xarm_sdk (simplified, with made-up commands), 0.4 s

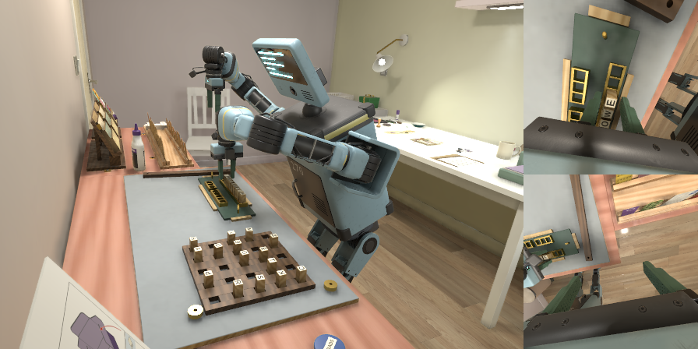R 365 -350 1257, 0 0 -100, 0 -100 0, 110. L 389 -87 1047, 0 0 -100, -100 0 0, 33. Base. Camera 761 1087 1509, -38 -86 -35, -92 39 4
right.set_servo_cartesian([365.2, -350.0, 1257.3, -180.0, 0.0, 0.0])
right.set_gripper_position(850)
left.set_servo_cartesian([388.7, -87.3, 1047.0, -180.0, 0.3, -90.1])
left.set_gripper_position(258)
base.move(0.0, 0.0, 0.0)

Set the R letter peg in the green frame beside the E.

right.set_servo_cartesian([365.1, -349.9, 1257.4, -180.0, 0.0, 0.0])
left.set_servo_cartesian([403.0, -35.3, 1076.5, -179.9, 0.2, -85.7])
base.move(-0.1, 0.1, 0.0)
